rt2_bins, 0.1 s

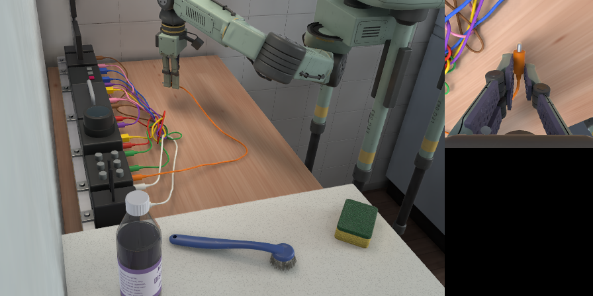R 645 -110 91, -1 0 -100, -60 -80 1, 12. Base. Camera 967 1104 714, -31 -77 -56, -94 33 7

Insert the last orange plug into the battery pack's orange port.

0 144 136 128 128 128 152 254 128 128 128
